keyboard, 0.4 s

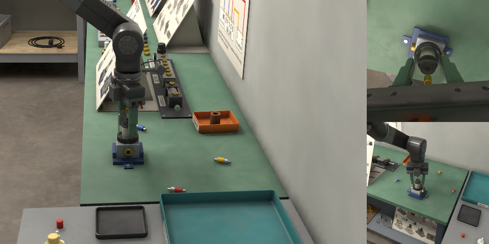R -116 658 1437, 0 100 0, 48 0 -88, 50. Base. Camera 752, 2 41 91, 100 -4 0

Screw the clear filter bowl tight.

> z28
